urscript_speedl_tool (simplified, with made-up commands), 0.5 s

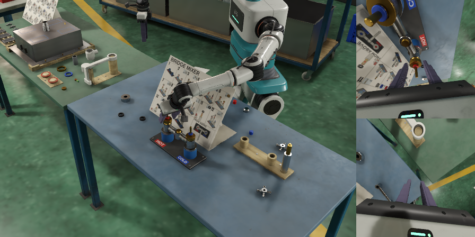R -193 969 2028, 0 100 0, 11 0 99, 32. L -50 1037 1363, -26 84 48, -88 1 -48, 53. Base. Camera 1168, 0 61 79, 100 0 0

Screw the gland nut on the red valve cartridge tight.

right: speedl(in_tool([0.000, 0.000, 0.000, 0.00, 0.00, 0.00]), a=5)
right: rq_move(191)
left: speedl(in_tool([0.000, 0.002, 0.006, -0.31, 0.87, -0.88]), a=5)
left: rq_move(150)
set_base([0.000, 0.000, 0.000])
